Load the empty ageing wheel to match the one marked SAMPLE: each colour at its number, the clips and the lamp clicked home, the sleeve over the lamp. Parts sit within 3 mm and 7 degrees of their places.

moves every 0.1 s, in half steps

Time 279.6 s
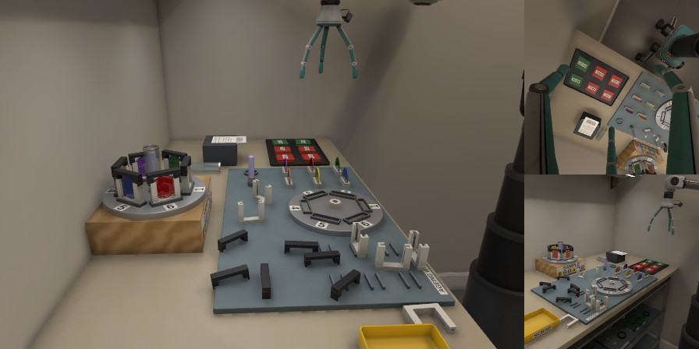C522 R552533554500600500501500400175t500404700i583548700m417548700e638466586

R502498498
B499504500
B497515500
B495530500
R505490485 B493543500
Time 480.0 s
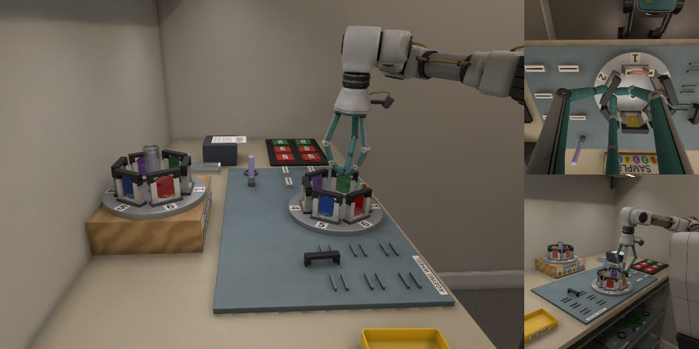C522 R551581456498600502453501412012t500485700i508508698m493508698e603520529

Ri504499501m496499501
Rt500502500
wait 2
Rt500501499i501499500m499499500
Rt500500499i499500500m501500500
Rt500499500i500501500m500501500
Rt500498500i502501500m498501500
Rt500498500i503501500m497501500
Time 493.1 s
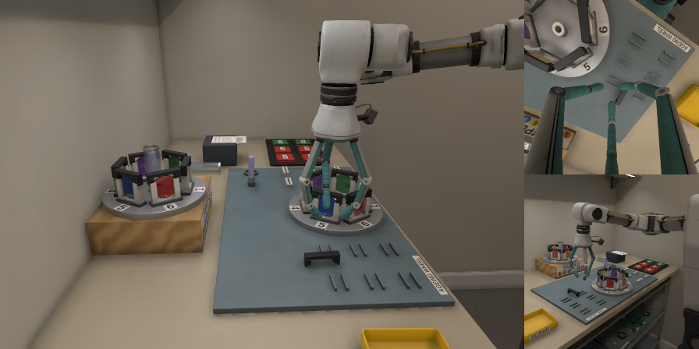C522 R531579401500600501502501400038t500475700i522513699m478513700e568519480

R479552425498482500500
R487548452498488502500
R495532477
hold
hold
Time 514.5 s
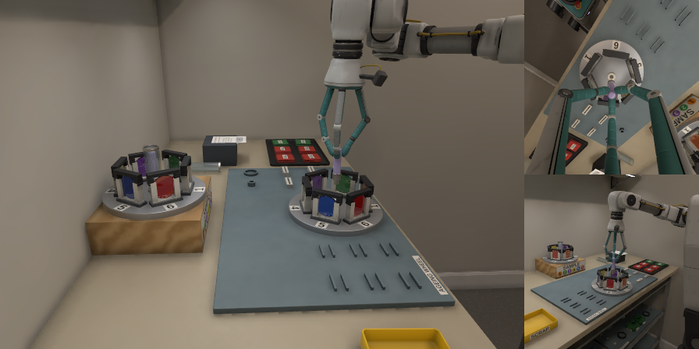C522 R543565442500600500402500481009t500489698i509506699m491506699e592507517

R505550495
R503540497
R503524497
R503510497
hold
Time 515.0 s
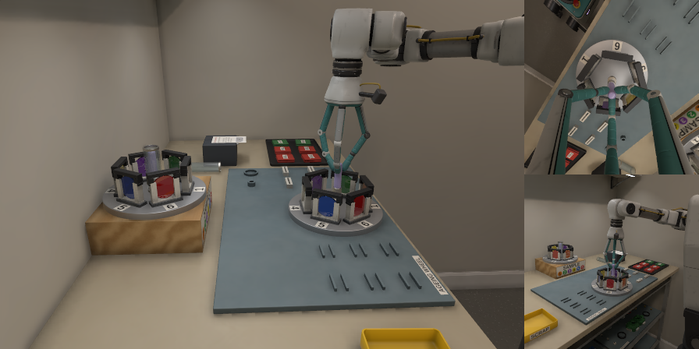C522 R543573441500600500402500481009t500489698i509506699m491506699e593510517

hold
hold
R500504500498500502500
R498510500499500504500
R498512502t500521491i471481484m530481484
R500512500498500502500
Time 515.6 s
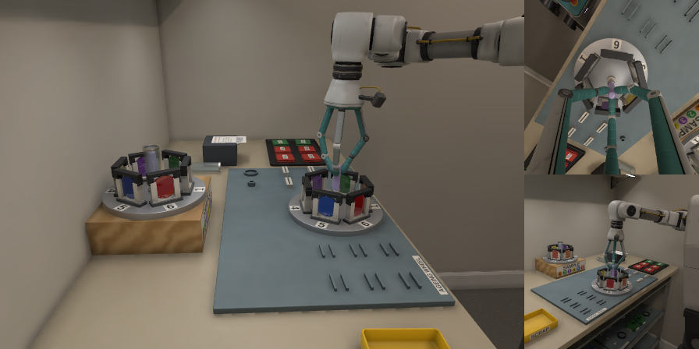C522 R543575441498600499402498481009t500489698i510506699m491506699e594511518

R502512500
R502512498
R502510498
R502510498
hold
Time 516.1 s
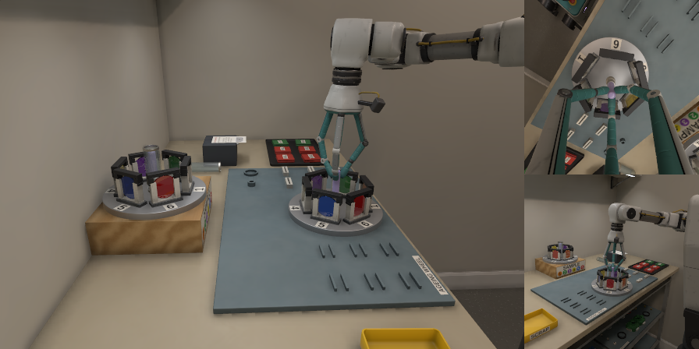C522 R542577441498600499402498481009t500489698i510506699m491506699e594513518

hold
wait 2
R504508499
R504516499
R504526499
R502532500
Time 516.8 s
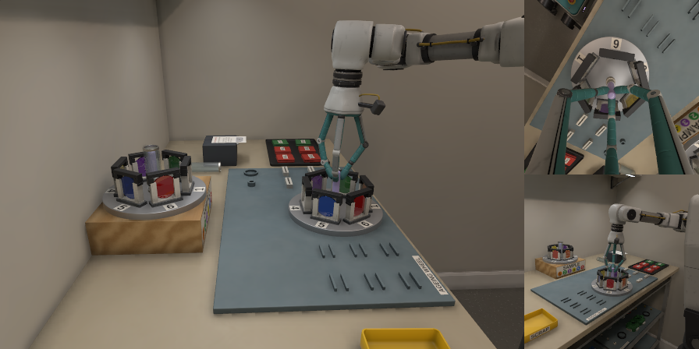C522 R543578441497600499402497481009t500489698i509506699m491506699e595513518

hold
R502528500t500524491i471483485m529483485
hold
hold
R504516499
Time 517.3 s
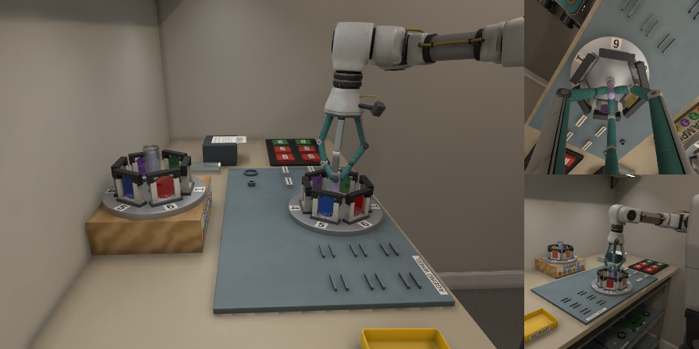C522 R542579441497600499402497481009t500488698i509505698m491505698e595514518

R504506499
R504496499
R504488499
R504486499
hold
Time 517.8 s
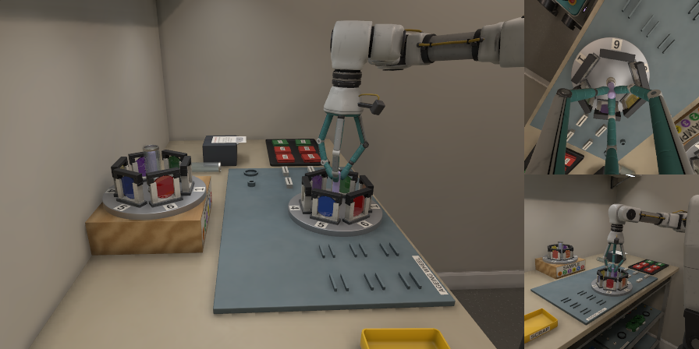C522 R543578441498600499402498481009t500488698i510506698m491506698e595513518

hold
hold
R502492500t500527489i465479481m534480481
R502496500t500524490i469482484m531482484
Rt500508497i489494496m511494496
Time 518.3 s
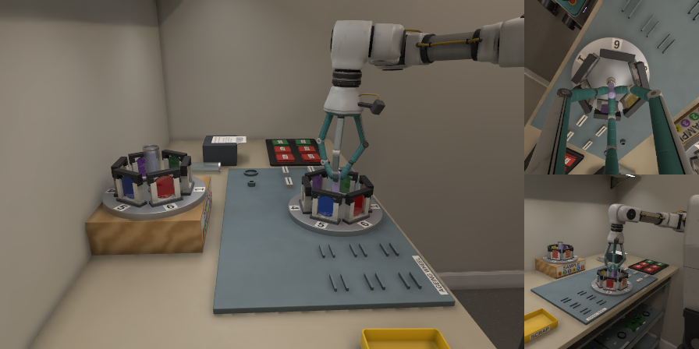C522 R543578441498600499402498481009t500489698i510506699m491506699e595513518

Rt500499500i501500500m499500500
Rt500499500i501501500m499501500
Rt500498500i501501500m498501500
Rt500498500i501501500m498501500
Rt500494500i505503499m494503500
Rt500493501i506504500m494503500
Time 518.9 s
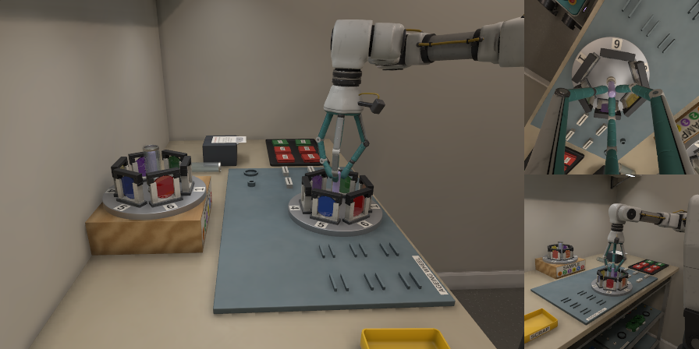C522 R543578442498600499402498481018t500484698i514508699m487508699e595513518

Rt500496501i505503500m495503500
Rt500498501
Rm498501500
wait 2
R503476497
R502454500e500476502
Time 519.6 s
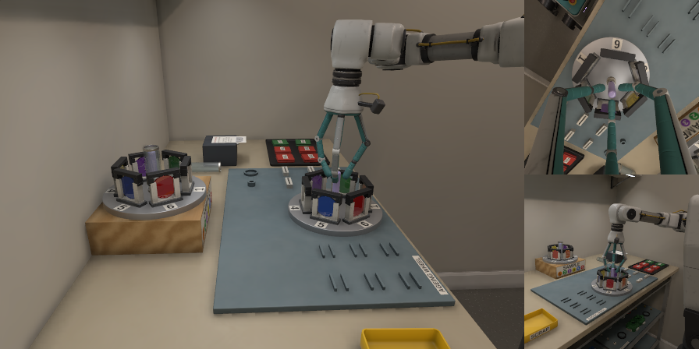C522 R543577441498600499402498481030t500479699i518511699m481511699e595513518

R492436508503500503500
R480438519504500507500t500502500i498499500m502499500
R456464543509500514500t500505500i496498500m503498500
R436494564513498522500m503498500
R423518577514498526500t500504500i496498500m503498500
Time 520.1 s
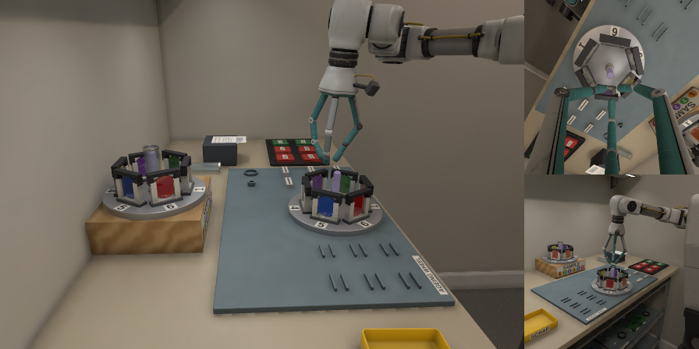C522 R536569448491600503402492481023t500483699i515509699m484510699e595509519

R417530585515498529500i497498500m503498500
R413532587517498531500t500503499i496497499m504498499
R413534587517498531500t500512496i486492495m514492495
R413534587517498531500t500501500i499499500m501499500e527516519
R412534590517498531500t500506498i492495497m508495497e527516519
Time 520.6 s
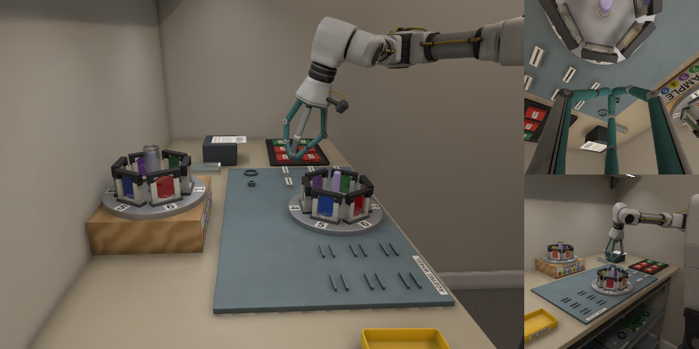C522 R518575466473595513406476478001t500492697i505503697m494504696e601512523

R414534589518498533500t500493503i507504503m494504503e526516517
R414534589518498533500
R414534589516498533500
R413536587515498531500
R412536590515498531500
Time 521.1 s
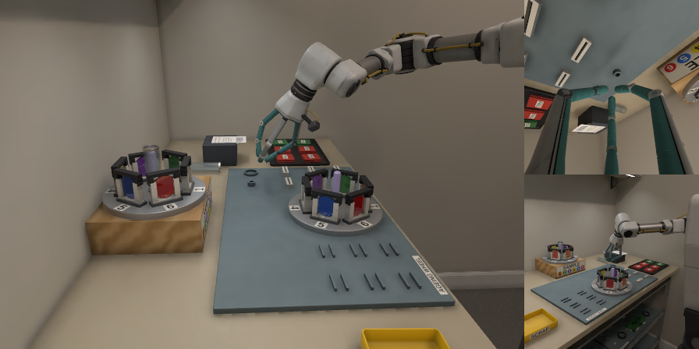C522 R499582486453585523413460473015t500486700i512507699m488507699e605516525

R411536588515496531500
R412536590516496533500
R413536587516498533500
R415536585515498531500e496530491
R421538577515498529500
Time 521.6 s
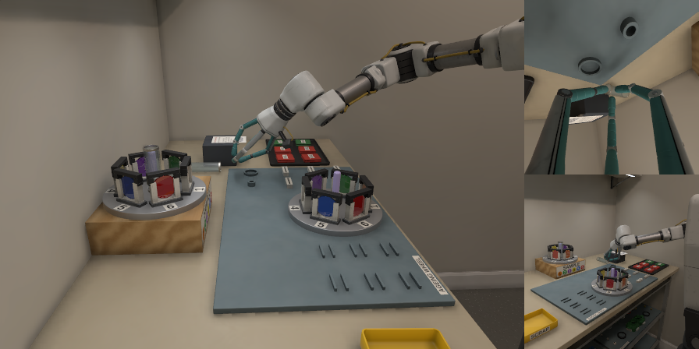C522 R479589505437571531423446467015t500486700i512507699m488507699e605522524

R441540558511498522500
R463540537505498515500
R483528516
hold
hold
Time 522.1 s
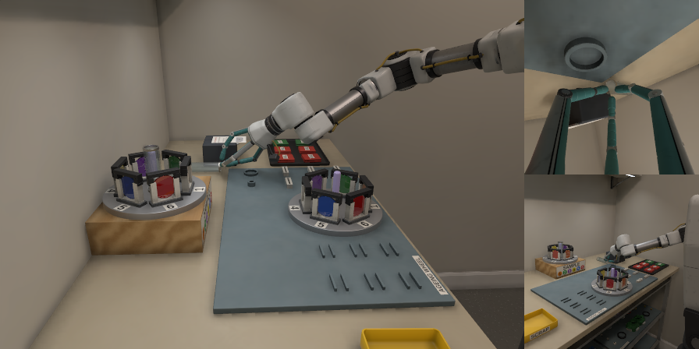C522 R471596513430563533429440463015t500486700i512507699m488507699e604527522

R502498500
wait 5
R502496500
hold
hold
R491496496502500502500
R480498492
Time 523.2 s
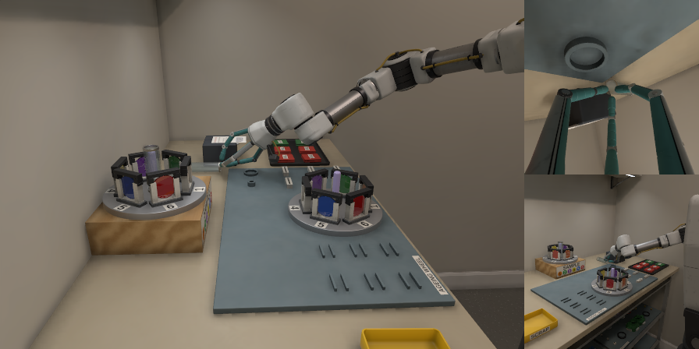C522 R471596514429562534429440463015t500486700i512507699m488507699e604527522

R472500492
R472500494
R481498496
hold
hold
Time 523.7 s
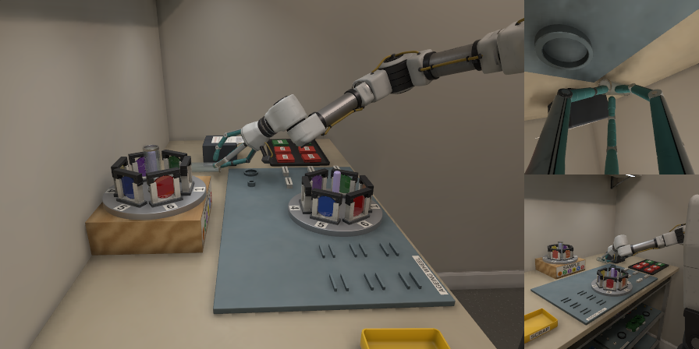C522 R466596513429562534429440463015t500486700i512507699m488507699e600529519

Rt500504500i498499500m502498500
Rt500506499i496497500m504497500
Rt500506499
Rt500500499i500499500m504498500
Rt500499500i501500500m504498500
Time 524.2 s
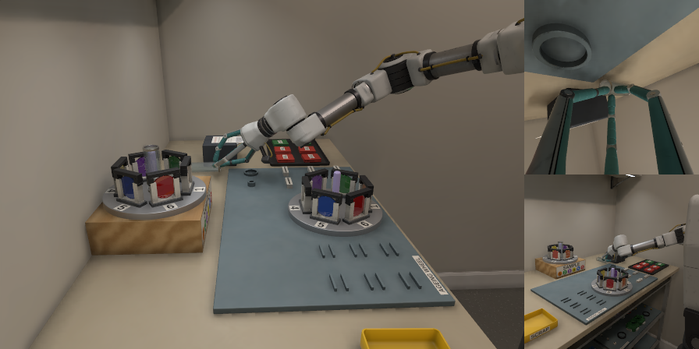C522 R465596513429562534429440462009t500489700i510506700m491505700e600529519

Rt500504499i494496498m504498499
Rt500514495i484491493m512493494
Rt500518494i480488492m516490492
Rt500516494i482489492m518490491
hold
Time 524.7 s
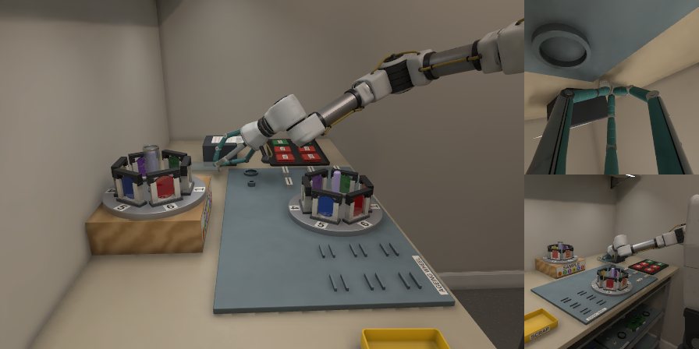C522 R465596513429562534430440462006t500491699i507506699m491504699e600529519

hold
R503482493
R504466489
R502450483
R504442481
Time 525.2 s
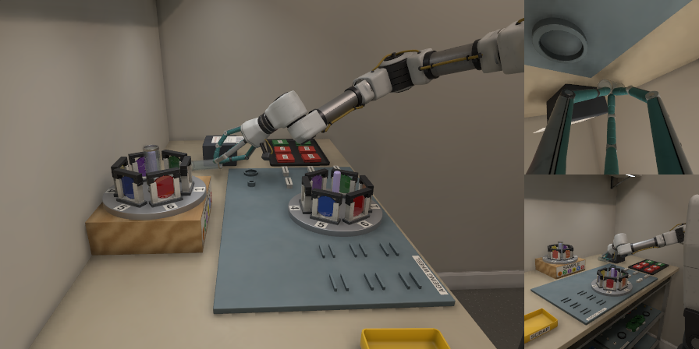C522 R466592512429562534430440462001t500492699i505505698m495504698e601527520

R502440481
R504438481m514491494e497474505
R504438483
R504438481t500511496
R509442477500500498500
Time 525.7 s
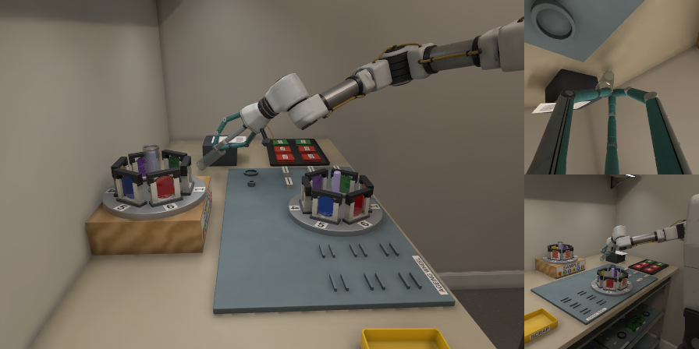C522 R466581509429562534429440463000t500493698i502504697m496503698e600523521

R520444469497500495500
R541448454493504487500
R562450439491506479500
R581452424488508474500
R592448416487510470500t500513495i487489493m516490492e492462500
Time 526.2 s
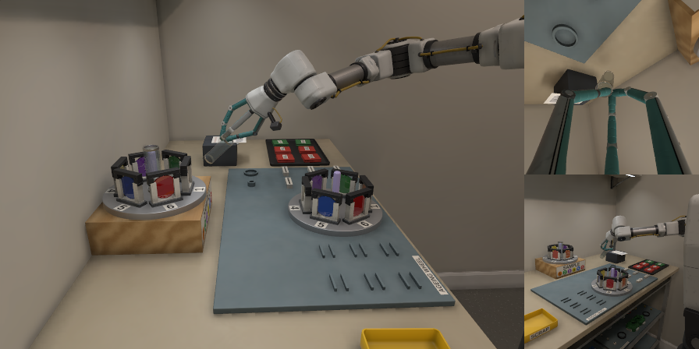C522 R474572499436569532424445467000t500493698i502504697m496503698e600518522

R599450412485510469500t500515494i485488491m518488490
R601448412484510467500t500517493i482486490m521487489
R601450410484510465500
R599450410482510465500i483487490
R599452410482510467500
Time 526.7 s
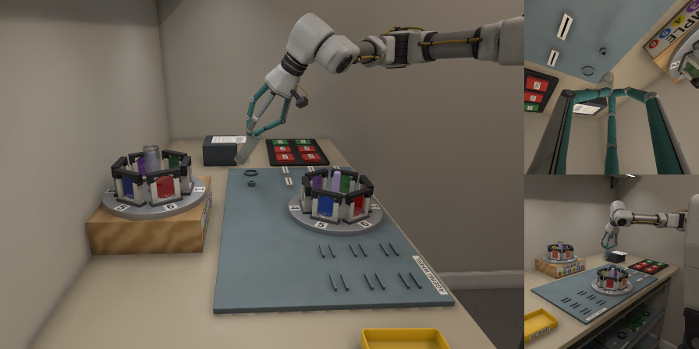C522 R494563481454585527411459478000t500494698i501503697m496503698e597511520

R599450412482510467500e478468484
R601450412482510467500e480466486
R601450412480510468500
R599450410480510468500
R599452412480510468500e482462484
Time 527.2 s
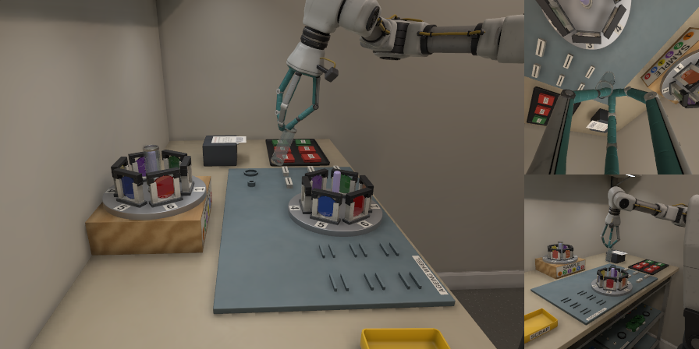C522 R515555463475595517403476489000t500494698i501503697m497503698e593505517

R599454412480510468500e487450487
R597454414479510470500e489452486
R591460420479510470500e497454495
R579472431482508473500e496462493
R558494448485506481500e502478500
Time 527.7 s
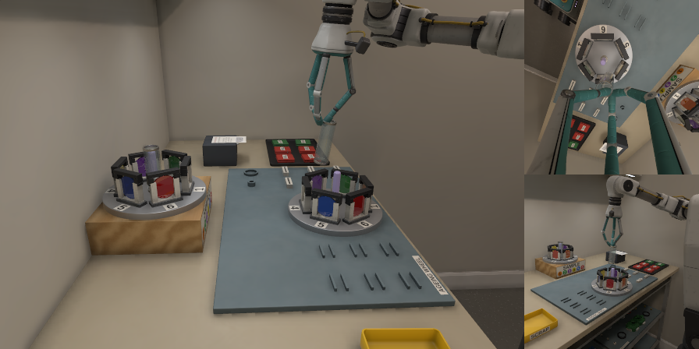C522 R534547445495600504400495497000t500494698i501503697m496503698e590496514

R538514467
R521518483
hold
hold
Rt500516494i482487490m522488488
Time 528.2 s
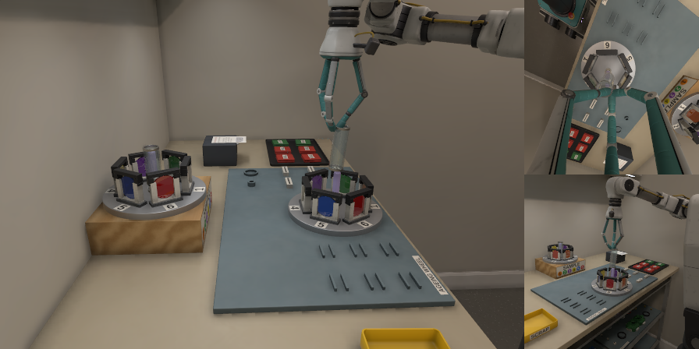C522 R539550441499600500400499499000t500494698i501503697m497503698e590495514

hold
hold
R502498498m520487489
hold
R502500498
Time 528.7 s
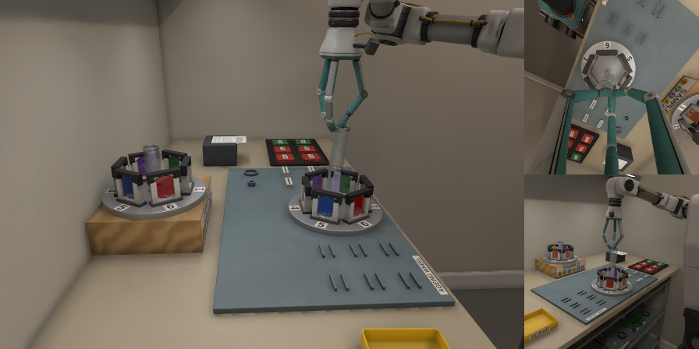C522 R539550441500600500400500499000t500493698i501503697m496503698e590495514

hold
Rm521488489
hold
hold
R500498500500500492500
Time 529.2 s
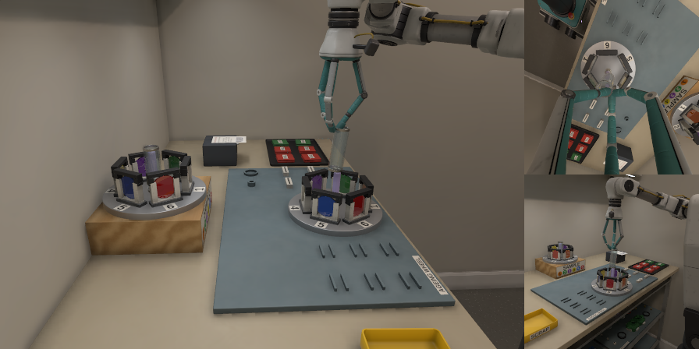C522 R539550441500600500400500499000t500493698i501503697m496503698e590495514

R496502501499500486500
R494508501498500484500
R496516501
R500524500
R502530500
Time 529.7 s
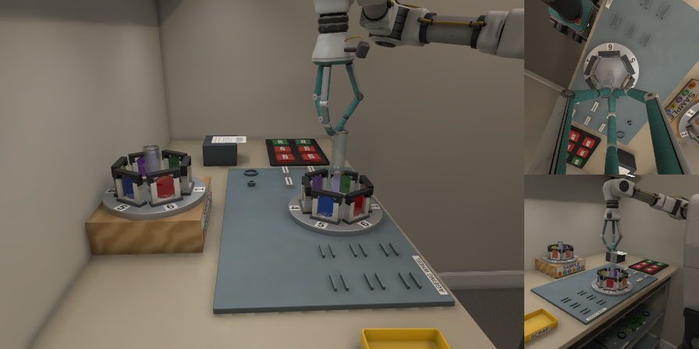C522 R538553441507600499400507499000t500493698i501503697m496503698e589497513

R503540497
R503550497
R502560498
R502564498
R502556500t500512496i486489493m517490492
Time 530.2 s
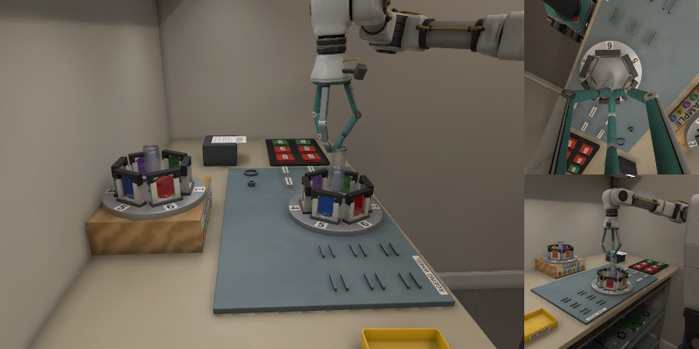C522 R538563441508600499400508499000t500493698i501503697m496503698e589502514

R504546499t500509497i489491495m513492494
R504532499
R503524497
R502518498
R502516498
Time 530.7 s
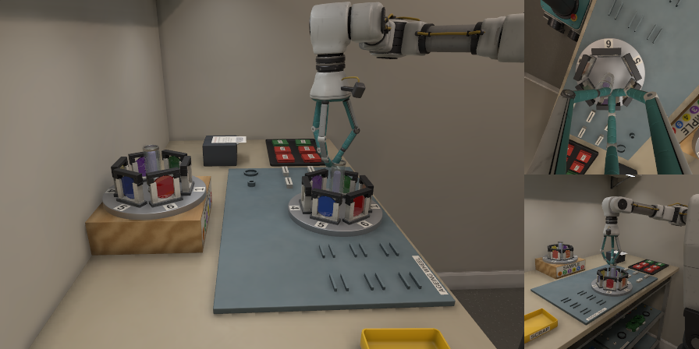C522 R538570441507600499400507499000t500493698i502503697m496503698e589505514

R502520498t500511496i488491493m514491493
R504526499t500513495i486489492m517490491
R504526499t500515494i484488491m519488490
Rt500516494i483488491m520488490e503504503
Rt500510497i490492495m513493494
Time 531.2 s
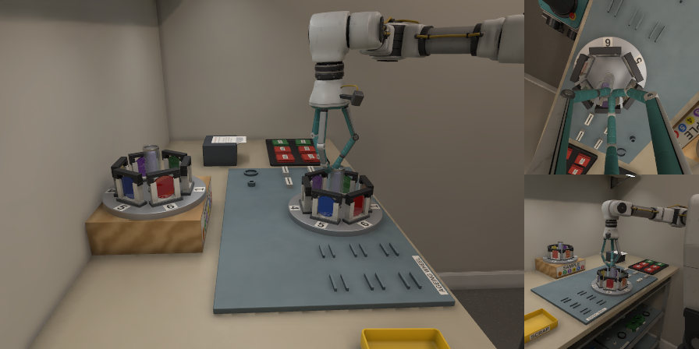C522 R538574442507600499400507499000t500493698i501503696m496502697e589507514

Rt500511496i488490494m516491492
Rt500513495i485489492m518489490
Rt500515494i483487491m521487489
Rt500508497i491493496m511493495
Rt500499500i500500501m500501500
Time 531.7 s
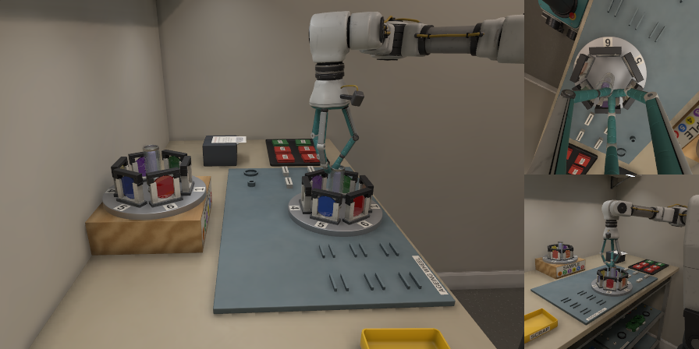C522 R538574442507600499400507499000t500493698i501504697m496503698e589506514

Ri501500500m499501500
Rt500498500i502500500m498500500
Rt500497500i503500499m498500500
Rt500496501i503500500m497500500
Rt500495501i503500500
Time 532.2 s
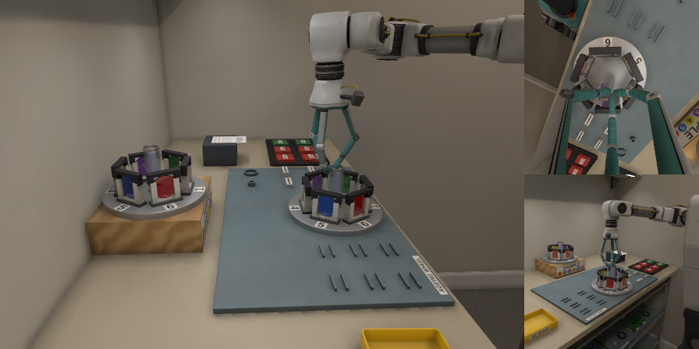C522 R538574442507600499400507499002t500493697i503506697m494505698e589506514

Rt500494501m498500500
Ri502500500
Rt500493502i501500500
Rt500493502i499500500
Rt500493502i499500500m501500500
Rt500492502
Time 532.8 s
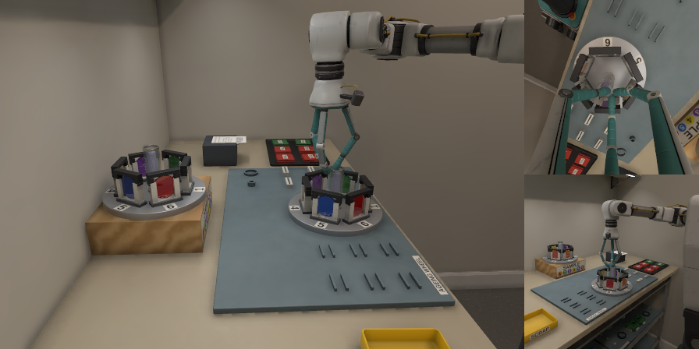C522 R538574442507600499400507499004t500491697i505506697m492505698e589506514

hold
R503496497t500492503
R503478497t500492503
R506454499t500492503
R508432498t500493502
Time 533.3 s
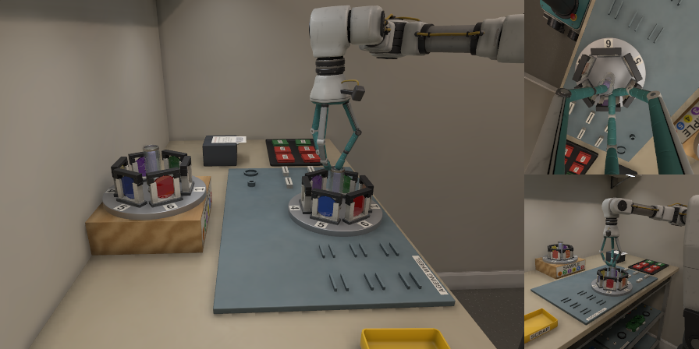C522 R539572441508600499400508499009t500484700i505506697m492505698e589505514

R514420499t500499499i505502501m496502500
R539424501500500502500t500495499i512505502m490505501
R566432501501500506500t500490499i517508502m485508501
R593442504500500508500t500485500i519509501m483510501
R604448505500500508500t500483501i518509501m483510501e556474547
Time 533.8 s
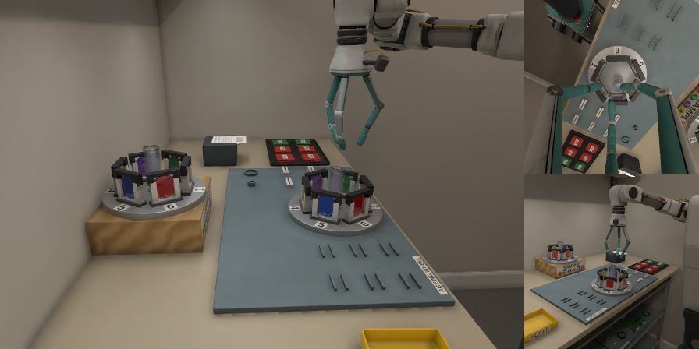C522 R549557442504600499400504499045t500470699i524515699m475515699e593499518

R597458505501500506500t500483500i517509500m483509500
R577466503501500506500t500483500i516509500m484509500
R549480501t500483500i516509500m484509500
R526490498t500483500i516509500m484509500
R512496497t500483500i516509500m484509500
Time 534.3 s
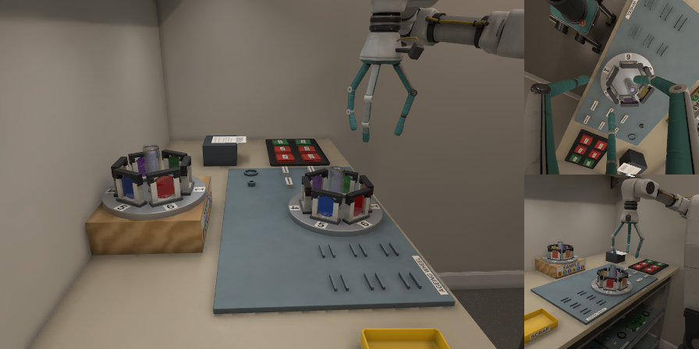C522 R561552443500600500400500499102t500442700i550529699m450529700e600496523

Rt500483500i516509500m485509500
Rt500482500i516509500m485509500
Rt500483500i515509500m485509500
Rt500483500i515509500m485509500
Rt500483500i515508500m485509500
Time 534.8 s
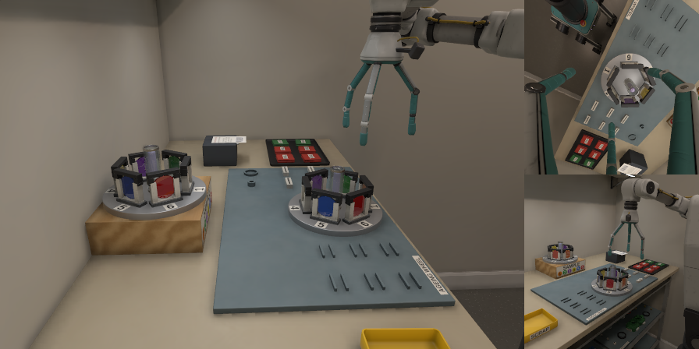C522 R561552442501600500400501499161t500413700i575544700m425543700e600496523

Rt500488500i511506500m489506500
hold
Rm498501500
hold
hold
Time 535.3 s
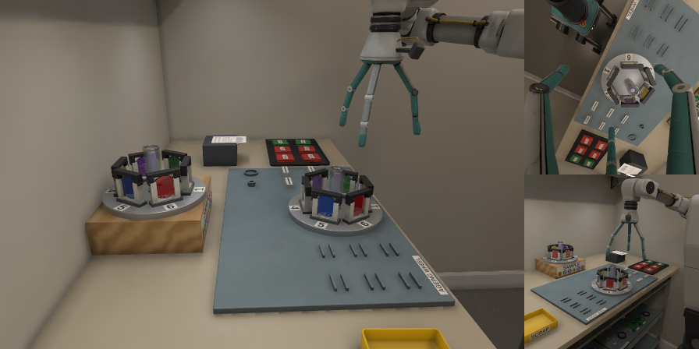C522 R561552442501600500400501499175t500404700i583548700m416548700e600496523

hold
hold
hold
hold
hold
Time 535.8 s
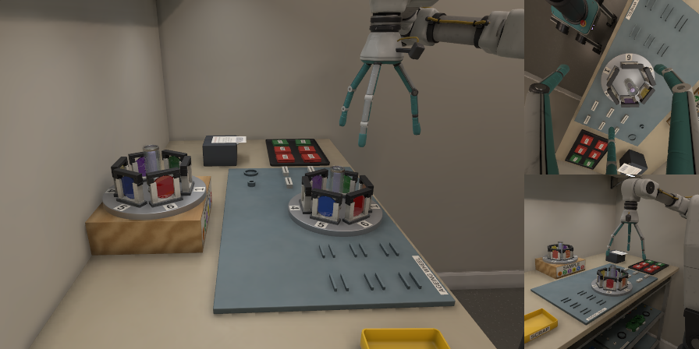C522 R561552442501600500400501499175t500404700i583548700m416548700e600496523

done
